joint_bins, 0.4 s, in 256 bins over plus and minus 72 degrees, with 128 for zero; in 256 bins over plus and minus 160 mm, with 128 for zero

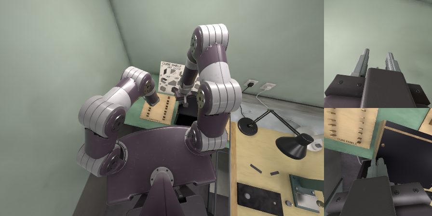R joints 3 29 32 115 -1 4 -6, 353 -207 1117, 1 0 -100, 5 -100 0, 5. L joints -37 41 49 80 69 -87 -99, 526 98 1243, 85 52 0, 1 0 -100, 42. Torso joints 996. Base. Camera 1 -12 1850, 41 -7 -91, -18 -98 0

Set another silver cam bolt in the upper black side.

128 127 128 129 126 128 130 53 128 128 128 128 128 128 128 115 128 128 128 128
